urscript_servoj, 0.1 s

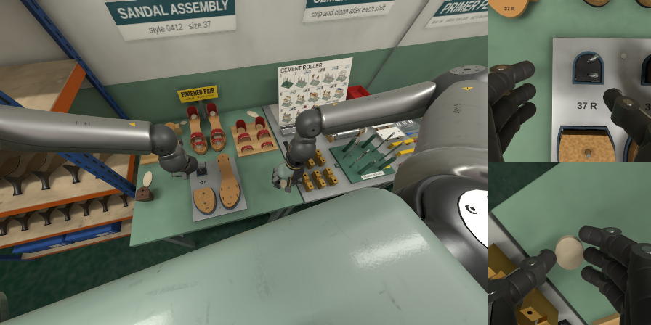R joints 91 63 -117 134 -69 -17 98, 335 -275 88, -1 2 -100, 52 85 2, 26, tips 0 -22 145, 23 18 146, 0 21 147, -23 18 147. L joints 99 19 -123 114 -58 -28 -98, 517 76 109, 41 -2 -91, -15 -99 -4, 66, tips 0 43 145, 23 -41 147, 0 -41 147, -23 -41 147. Torso joints 835. Base. Head -19 58. Camera 119 -25 707, 50 -17 -85, -33 -94 0
servoj([1.5807, 1.0974, -2.0422, 2.3316, -1.2034, -0.2996, 1.7187]) # right
rq_move(203) # right
set_thumb([0.000, -0.022, 0.145]) # right
set_index([0.023, 0.018, 0.146]) # right
set_middle([0.000, 0.021, 0.147]) # right
set_ring([-0.023, 0.018, 0.147]) # right
servoj([1.7318, 0.3310, -2.1528, 1.9856, -1.0105, -0.4929, -1.7110]) # left
rq_move(122) # left
set_thumb([0.000, 0.043, 0.145]) # left
set_index([0.023, -0.041, 0.147]) # left
set_middle([0.000, -0.041, 0.147]) # left
set_ring([-0.023, -0.041, 0.147]) # left
set_torso([0.835])
set_base([0.000, 0.000, 0.0000])
set_head([-0.3343, 1.0130])

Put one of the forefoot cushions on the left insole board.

servoj([1.6316, 0.9294, -2.0134, 2.2581, -1.2192, -0.2068, 1.7425]) # right
rq_move(233) # right
set_thumb([0.000, -0.019, 0.144]) # right
set_middle([0.000, 0.017, 0.146]) # right
servoj([1.7570, 0.4430, -2.1924, 1.9369, -0.9406, -0.3610, -1.9027]) # left
rq_move(121) # left
set_thumb([0.000, 0.044, 0.145]) # left
set_ring([-0.023, -0.042, 0.147]) # left
set_base([0.000, 0.000, -0.0001])
